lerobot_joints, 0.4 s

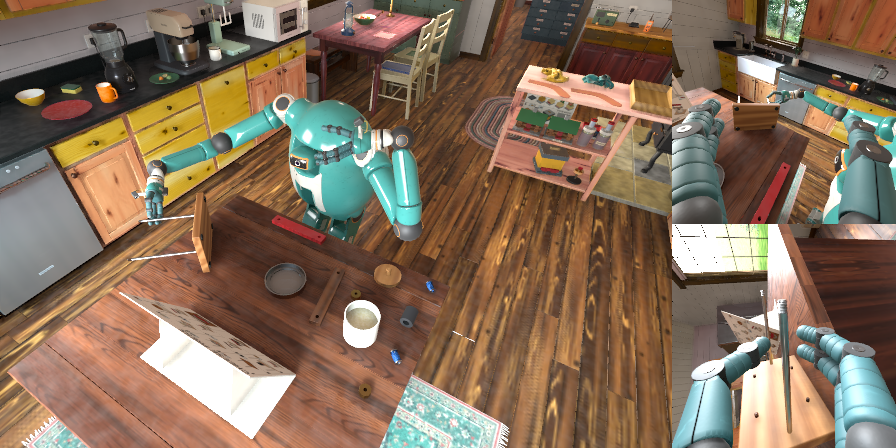R joints 59 39 -24 50 116 -53 108, 703 -180 1002, 53 81 -26, -14 -22 -97, 28, tips 0 -23 145, 12 21 146, -12 22 147. L joints 34 63 56 135 -65 84 -64, 271 257 1332, 62 -77 -16, -75 -64 14, 126, tips 0 75 145, 12 -74 147, -12 -74 147. Torso joints 486. Base. Camera 944 973 1898, -53 -51 -67, -71 70 3
{"right_j1.pos": 58.7, "right_j2.pos": 38.8, "right_j3.pos": -24.0, "right_j4.pos": 50.2, "right_j5.pos": 116.3, "right_j6.pos": -53.2, "right_j7.pos": 107.8, "right_grip.pos": 22, "right_thumb_x.pos": 0.0, "right_thumb_y.pos": -23.3, "right_thumb_z.pos": 145.2, "right_index_x.pos": 11.5, "right_index_y.pos": 21.5, "right_index_z.pos": 146.4, "right_middle_x.pos": -11.5, "right_middle_y.pos": 21.6, "right_middle_z.pos": 146.7, "left_j1.pos": 34.4, "left_j2.pos": 62.6, "left_j3.pos": 55.6, "left_j4.pos": 135.3, "left_j5.pos": -64.6, "left_j6.pos": 84.4, "left_j7.pos": -64.3, "left_grip.pos": 100, "left_thumb_x.pos": 0.0, "left_thumb_y.pos": 75.1, "left_thumb_z.pos": 145.4, "left_index_x.pos": 11.5, "left_index_y.pos": -74.1, "left_index_z.pos": 146.5, "left_middle_x.pos": -11.5, "left_middle_y.pos": -74.1, "left_middle_z.pos": 146.5, "t1.pos": 486.1, "forward.pos": 0.0, "left.pos": 0.0, "turn_left.pos": 0.0}

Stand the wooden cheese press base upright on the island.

{"right_j1.pos": 59.3, "right_j2.pos": 38.5, "right_j3.pos": -23.8, "right_j4.pos": 48.7, "right_j5.pos": 116.6, "right_j6.pos": -54.3, "right_j7.pos": 106.8, "right_grip.pos": 15, "right_thumb_x.pos": 0.0, "right_thumb_y.pos": -19.3, "right_thumb_z.pos": 145.2, "right_index_x.pos": 11.5, "right_index_y.pos": 17.5, "right_index_z.pos": 146.4, "right_middle_x.pos": -11.5, "right_middle_y.pos": 16.6, "right_middle_z.pos": 146.7, "left_j1.pos": 34.4, "left_j2.pos": 62.6, "left_j3.pos": 55.6, "left_j4.pos": 135.3, "left_j5.pos": -64.6, "left_j6.pos": 84.4, "left_j7.pos": -64.3, "left_grip.pos": 100, "left_thumb_x.pos": 0.0, "left_thumb_y.pos": 75.2, "left_thumb_z.pos": 145.4, "left_index_x.pos": 11.5, "left_index_y.pos": -74.1, "left_index_z.pos": 146.5, "left_middle_x.pos": -11.5, "left_middle_y.pos": -74.1, "left_middle_z.pos": 146.5, "t1.pos": 486.1, "forward.pos": -0.2, "left.pos": 0.2, "turn_left.pos": 0.0}
